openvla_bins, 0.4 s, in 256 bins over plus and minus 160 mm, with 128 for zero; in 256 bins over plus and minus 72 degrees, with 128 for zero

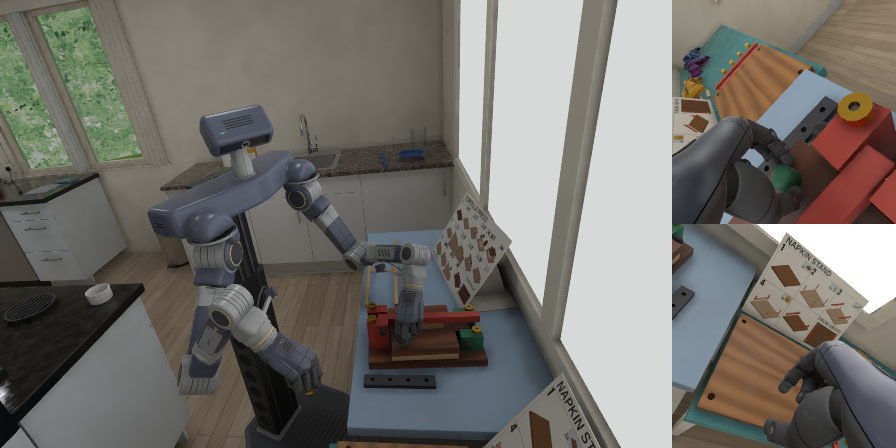R -68 343 801, 13 89 43, 94 3 -34, 18, tips 15 24 125, 16 69 125, 7 44 74, -10 40 66, -22 39 59. L 204 326 1101, 13 89 43, 36 -45 82, 24, tips 17 -31 124, 23 -68 125, 6 -71 126, -10 -40 63, -21 -40 57. Base. Camera 887, -13 -89 -43

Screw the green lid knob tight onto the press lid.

128 128 128 128 128 128 47 128 128 128 128 128 128 128 128 128 128 128 128 128 128 128 126 129 128 117 51 91 58 127 126 128 128 127 128 128 128 128 128 128 130 128 129 130 128 128 128
